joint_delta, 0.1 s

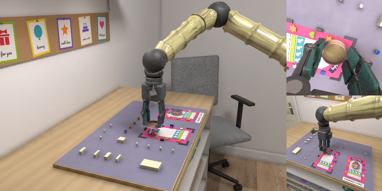R joints 119 18 64 101 115 70 -16, 691 73 84, 1 0 -100, 100 -2 1, 46. Torso joints 540. Camera 395 978 498, 33 -89 -31, -94 -35 -1

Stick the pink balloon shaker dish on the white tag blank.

R510533490558490489520498
